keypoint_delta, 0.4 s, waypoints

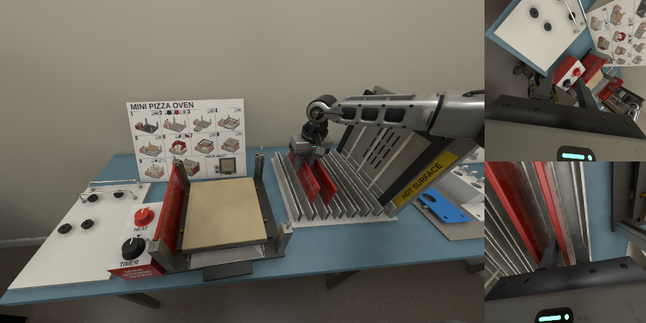R 207 388 402, 0 100 0, -100 0 -8, 28. L -450 209 139, 35 86 36, 65 -50 57, 43. Base. Head -8 42. Camera 1344, 0 67 74, 100 0 0

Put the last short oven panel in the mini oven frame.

R501502500470500498526500502 L500500501501501498500500499 B500500500 E500499
